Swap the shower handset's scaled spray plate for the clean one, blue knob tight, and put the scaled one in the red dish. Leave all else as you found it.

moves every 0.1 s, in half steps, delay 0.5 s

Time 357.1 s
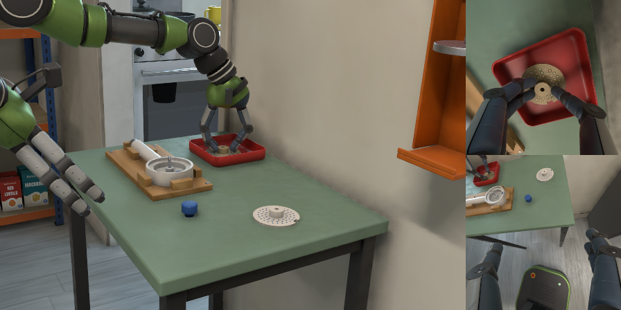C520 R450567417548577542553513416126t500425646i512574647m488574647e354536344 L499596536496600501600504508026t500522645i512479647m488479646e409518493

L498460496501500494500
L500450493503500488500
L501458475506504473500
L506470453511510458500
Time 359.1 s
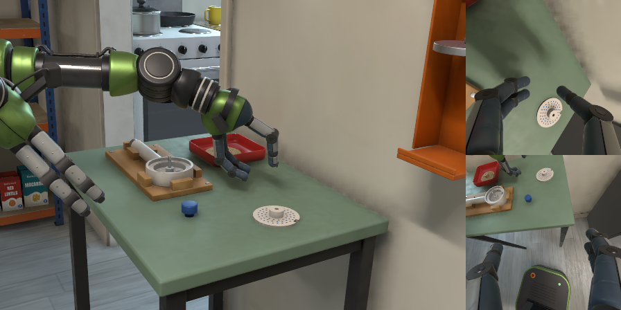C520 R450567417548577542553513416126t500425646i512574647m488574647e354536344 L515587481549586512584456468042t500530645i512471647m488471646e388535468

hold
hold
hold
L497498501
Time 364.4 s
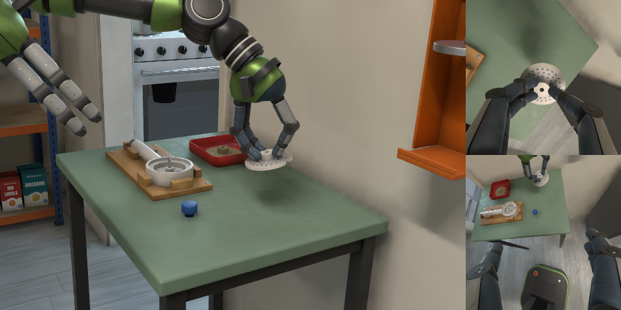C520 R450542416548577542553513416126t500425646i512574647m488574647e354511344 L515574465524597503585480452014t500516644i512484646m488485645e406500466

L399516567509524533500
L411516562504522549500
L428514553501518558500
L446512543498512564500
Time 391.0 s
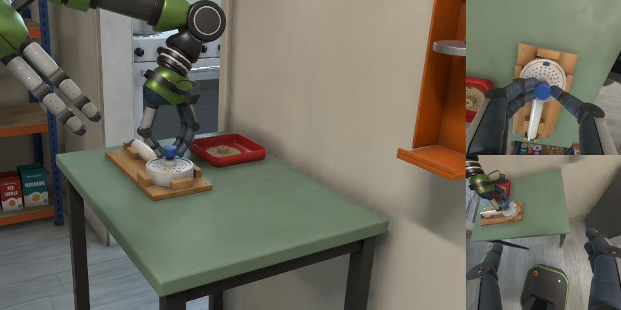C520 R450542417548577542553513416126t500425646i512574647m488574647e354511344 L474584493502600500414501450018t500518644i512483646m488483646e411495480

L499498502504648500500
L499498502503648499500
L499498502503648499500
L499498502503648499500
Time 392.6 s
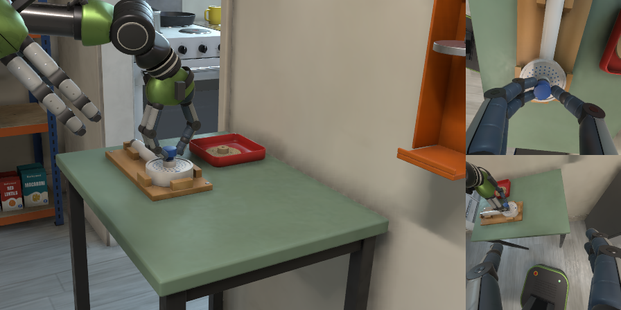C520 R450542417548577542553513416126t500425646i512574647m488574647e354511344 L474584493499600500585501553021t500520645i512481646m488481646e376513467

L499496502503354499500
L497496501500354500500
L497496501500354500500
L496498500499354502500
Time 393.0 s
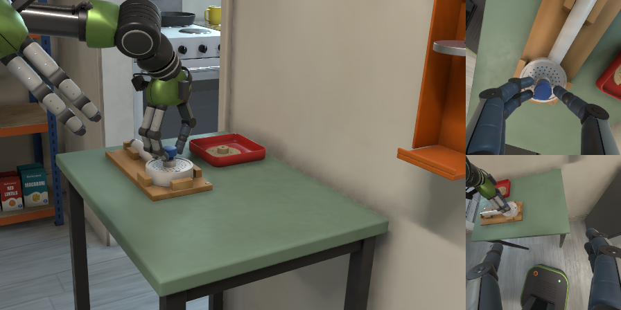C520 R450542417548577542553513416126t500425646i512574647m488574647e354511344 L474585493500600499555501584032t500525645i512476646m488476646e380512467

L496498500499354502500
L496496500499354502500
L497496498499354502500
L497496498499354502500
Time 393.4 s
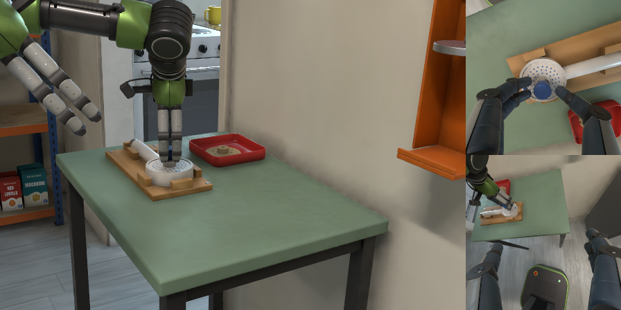C520 R450542417548577542553513416126t500425646i512574647m488574647e354511344 L474585493501600500476500597037t500527645i512474646m488474646e395507467

L497496498499354502500
L496496500499354502500
L497496501499354502500
L498498499498354499500
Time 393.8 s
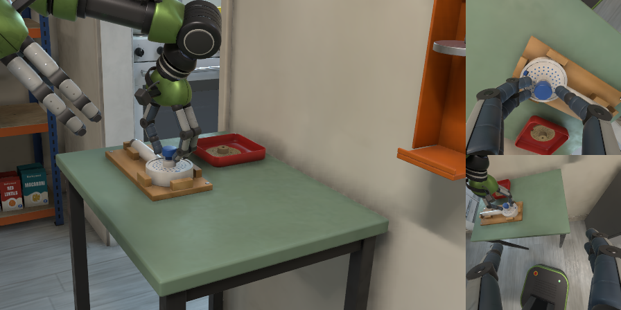C520 R450542417548577542553513416126t500425646i512574647m488574647e354511344 L474585493501600500412501547037t500527645i512474646m488474646e409498472

L499498497498354499500
L498498496498354499500
L498498496498354499500
L497498498498354499500
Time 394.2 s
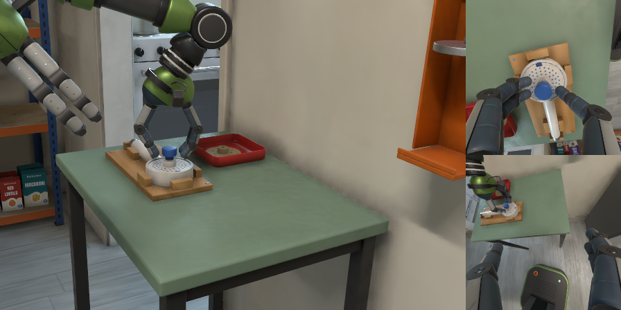C520 R450542417548577542553513416126t500425646i512574647m488574647e354511344 L474584493501600501406501467037t500527645i512474646m488474646e413494478

L498498499498354499500
L498498499498354499500
L498498499499354497500
L499498497499354497500
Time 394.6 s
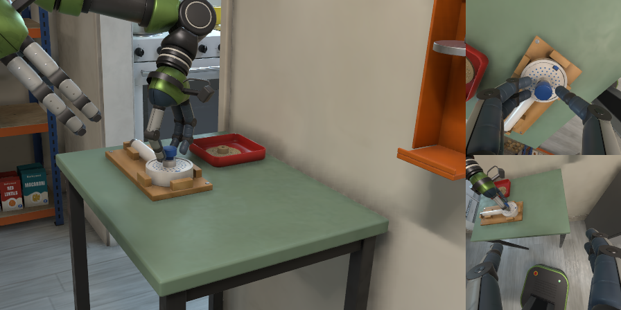C520 R450542417548577542553513416126t500425646i512574647m488574647e354511344 L474584493500600501461501408037t500527645i512474646m488474646e404500481

L498498499499356497500i500501500
L500498500500370496500t500492500i500509500m500508500
L501498498500392496500t500489500i500512500m500511500
L503498499500426496500t500489500m500511500
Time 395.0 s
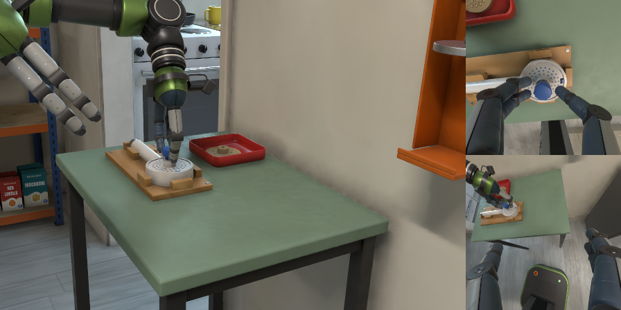C520 R450542417548577542553513416126t500425646i512574647m488574647e354511344 L474584493499600501542501409037t500527645i512474646m488474646e389508477

L501498498501460498500t500498500i500502500m500502500
Lt500495498i500504498m500503498
Lt500489495i500509496m500508496
L498498499500498500500t500487494i500511495m500511496
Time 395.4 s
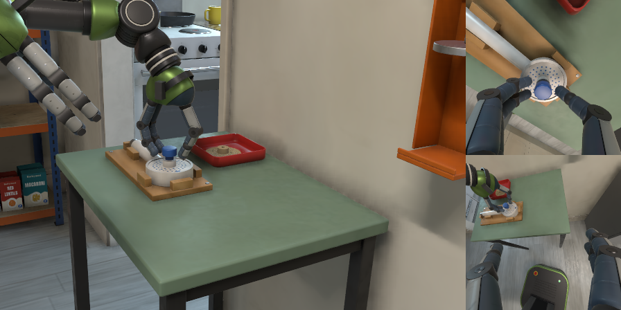C520 R450542417548577542553513416126t500425646i512574647m488574647e354511344 L474585493499600500595501468034t500526645i512475647m488475646e378513471

Lt500486494i500512495m500512496
Lt500487495i500512496
hold
hold
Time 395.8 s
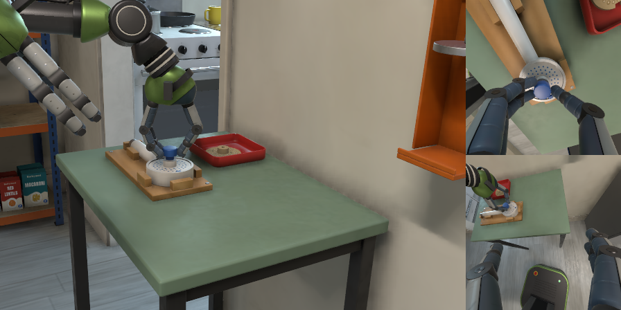C520 R450542417548577542553513416126t500425646i512574647m488574647e354511344 L475584493500600500600500500021t500520645i512482647m488481647e375513469

L498498499500504500500
L498498499500524500500
L498498499500548500500
L498498499500584500500
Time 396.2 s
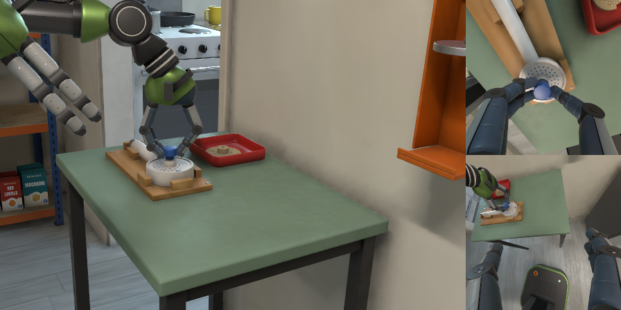C520 R450542417548577542553513416126t500425646i512574647m488574647e354511344 L475584493500600500600500501018t500518644i512483646m488482646e375513469

L497498498500612500500
L498498499500632500500
L499498497498640499500
L498498499498644499500
L497498498498646499500
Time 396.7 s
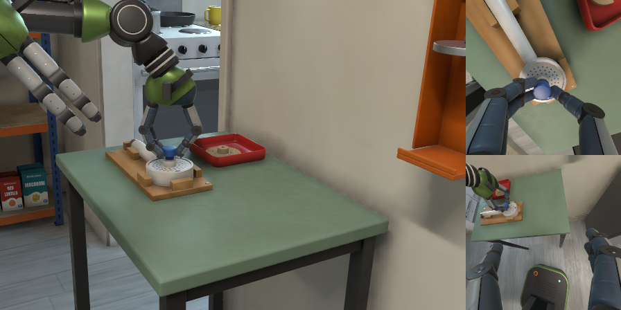C520 R450542417548577542553513416126t500425646i512574647m488574647e354511344 L475584493500600500600500490018t500518644i512483646m488482646e376513470

L497498498498648499500
L497498498499648502500
L496498500499646502500
L496496500501646503500
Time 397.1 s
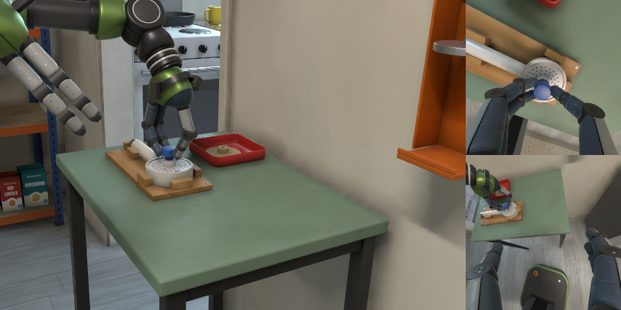C520 R450542417548577542553513416126t500425646i512574647m488574647e354511344 L474585493499600501571501430018t500518644i512483646m488483646e383511474

L496496500501646503500
L496498500501646503500
L497498501501648503500
L496498502502648504500
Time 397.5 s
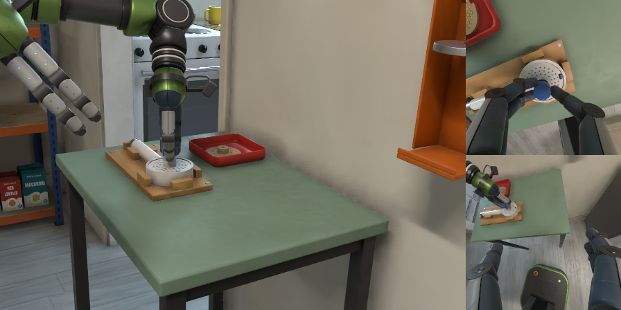C520 R450542417548577542553513416126t500425646i512574647m488574647e354511344 L474585493501600501496501400018t500518644i512483646m488483646e397504480

L496496502503648502500
L496498502503648502500
L499498502503646502500
L499498502503646502500
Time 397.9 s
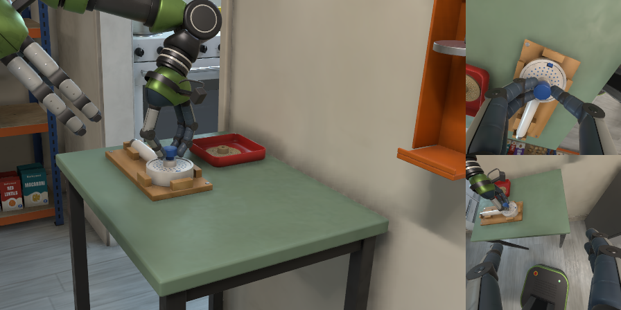C520 R450542417548577542553513416126t500425646i512574647m488574647e354511344 L474585493502600500424501435018t500518644i512483646m488483646e410496480

L499498502502646501500
L499498502502646501500
L499498502502646501500
L499498502503646499500
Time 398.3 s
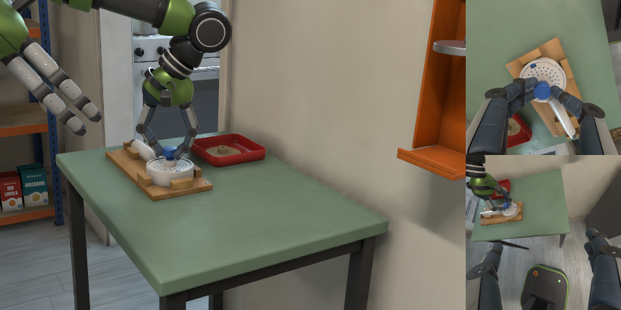C520 R450542417548577542553513416126t500425646i512574647m488574647e354511344 L474585493501600499401501513018t500518644i512483646m488483646e412495475

L499498502503646499500
L500498500503646499500
L500498500503644499500
L498498499501642498500t500489496i500510496m500509497
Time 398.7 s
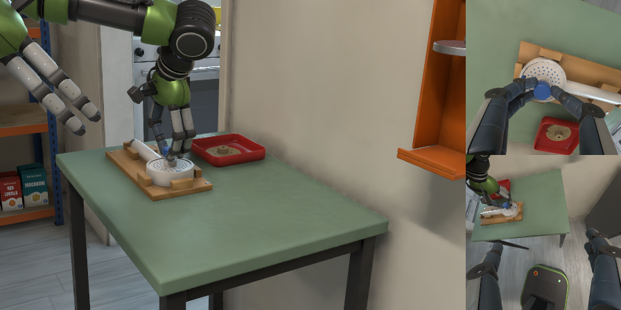C520 R450542417548577542553513416126t500425646i512574647m488574647e354511344 L474585493500600499442501582018t500518644i512483646m488483646e402503469

L498498499502624497500t500495499i500504499m500504499
L500496500502598497500t500501500i500499500m500499500
L499496502502546497500t500502500i500498500m500498500
L499498502501494498500t500503500i500497500m500497500
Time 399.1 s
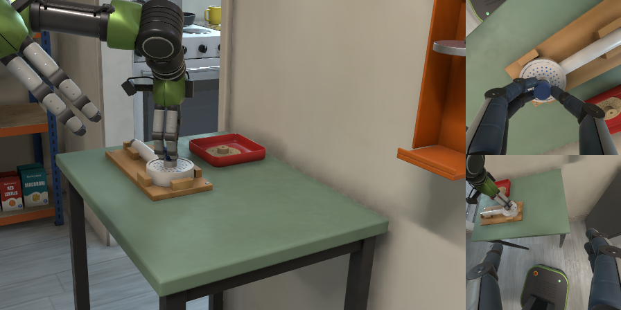C520 R450542417548577542553513416126t500425646i512574647m488574647e354511344 L474585493499600499522501598018t500518644i512483646m488483646e387510467

L497500501500438500500t500504500i500496500m500496500
L497500501500398500500t500506500i500493500m500494500
L497498501500372500500
L499498502501360498500t500504500
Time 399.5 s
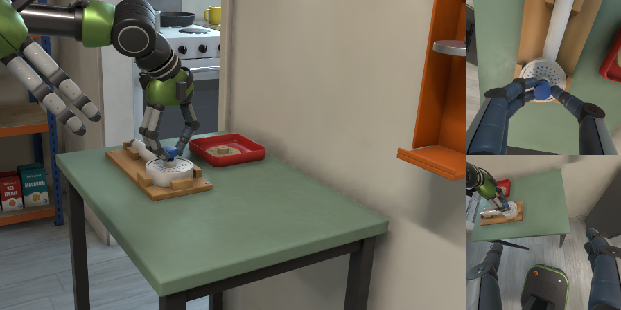C520 R450542417548577542553513416126t500425646i512574647m488574647e354511344 L474585493500600500581500559020t500519645i512483646m488482646e377513467

L499496502501358498500t500502501
L499496502503356499500i500499500m500499501
L497496501502358501500
L496496500501358503500
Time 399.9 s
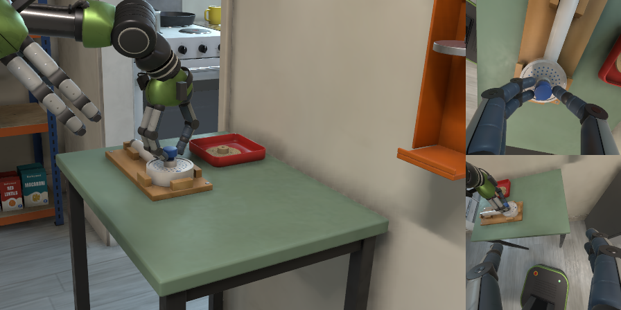C520 R450542417548577542553513416126t500425646i512574647m488574647e354511344 L474585493500600500568501573028t500523645i512478646m488478646e378513467

L496498500499358502500
L497496498499358502500
L496496500499358502500
L497496498499358502500
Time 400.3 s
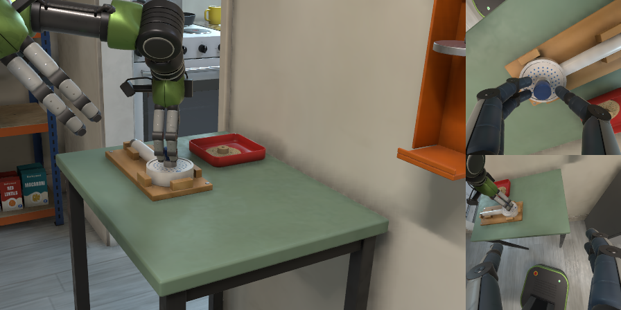C520 R450542417548577542553513416126t500425646i512574647m488574647e354511344 L474585493501600499495501600036t500527645i512474646m488474646e391509467

L496498500499358502500
L497498498499358502500
L497496498499358502500
L498496499500358500500
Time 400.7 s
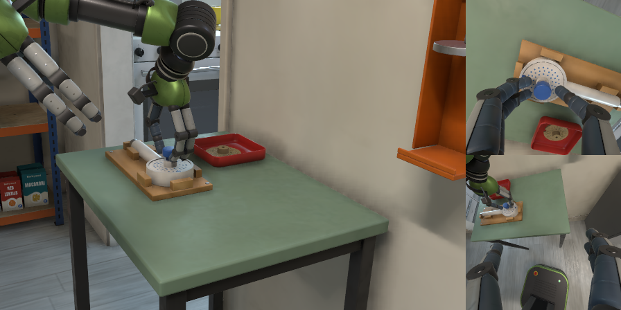C520 R450542417548577542553513416126t500425646i512574647m488574647e354511344 L474585493501600500424501565036t500527646i512474646m488474647e406501470

L497498498500358500500
L497498498498358499500
L498498499498358499500
L498498499498358499500
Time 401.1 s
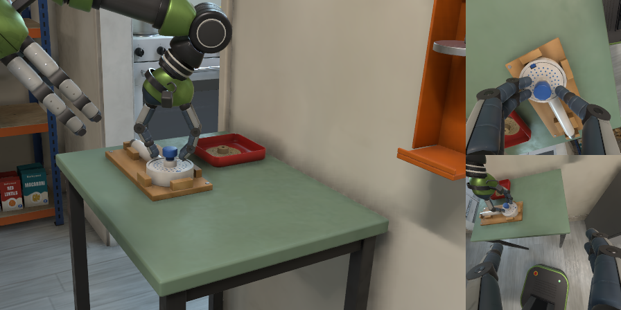C520 R450542417548577542553513416126t500425646i512574647m488574647e354511344 L474585493501600500400501490036t500527646i512474646m488474647e414494477

L499498497498358499500
L499498497498358499500
L498498499498358499500
L498498499498358499500
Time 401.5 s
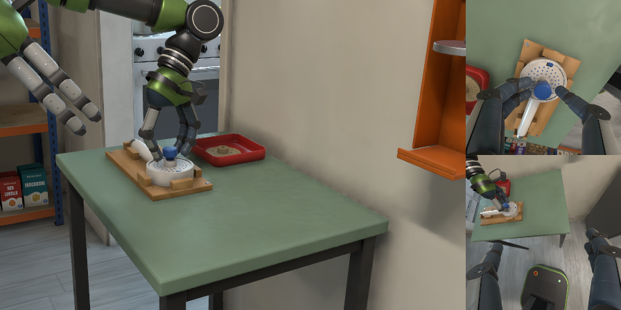C520 R450542417548577542553513416126t500425646i512574647m488574647e354511344 L474585493501600501438501421036t500527646i512474646m488474647e408497481

L498498499499358497500
L498498499499360497500t500497500i500502500m500503500
L498498499500376496500t500489500i500511500m500512500
L501496498500400496500t500488500i500512500
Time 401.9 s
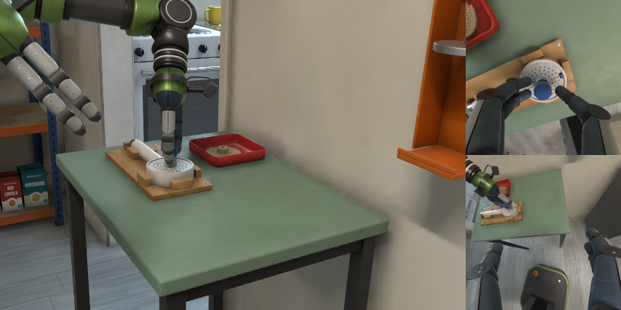C520 R450542417548577542553513416126t500425646i512574647m488574647e354511344 L474585493500600501514501401036t500527646i512474646m488474647e394506479

L501496498500436496500t500497499i500502500m500503499
L501498498501466498500t500494497i500503498m500504497
Lt500488494i500507496m500509495
Lt500486494i500510496m500511496
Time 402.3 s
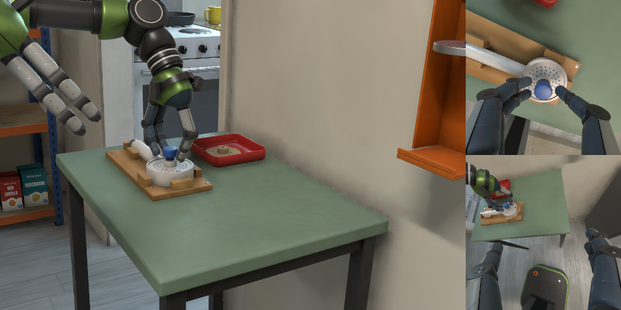C520 R450542417548577542553513416126t500425646i512574647m488574647e354511344 L474585493499600501582501442036t500527646i512474646m488474647e381511473

Lt500487495i500511497m500512497
hold
hold
L498498499500522500500m500511496
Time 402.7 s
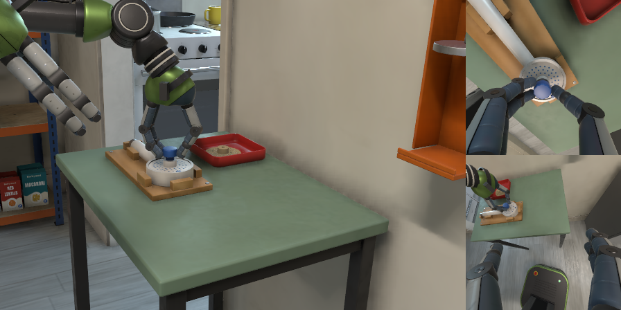C520 R450542417548577542553513416126t500425646i512574647m488574647e354511344 L475585493500600500599500484022t500520645i512481647m488481647e376513470

L498498499500546500500t500479491i500517494m500518493
L498498499500582500500t500471485i500523490m500524489
L497498498500608500500t500471484i500523489m500524489
L497498498498626499500t500471484i500524489m500525489
L497498498498634499500
